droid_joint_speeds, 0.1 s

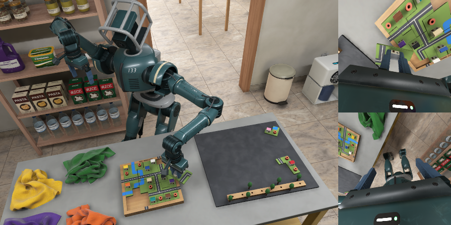R joints 149 17 -106 85 -35 99 -116, 350 -42 405, 0 0 -100, 0 -100 0, 110. L joints 74 81 -68 91 -93 97 4, 408 509 103, -2 2 -100, -8 -100 -2, 21. Torso joints 360. Base. Camera 914 901 1090, -57 -45 -69, -56 83 -8

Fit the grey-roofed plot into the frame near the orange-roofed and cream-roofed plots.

[0.00, 0.00, 0.00, -0.02, 0.00, 0.02, -0.01, 0.00, 0.57, -0.50, -0.54, -0.38, -0.07, 0.06, 0.78, 1.00, -0.006, 0.000, 0.000, 0.00]
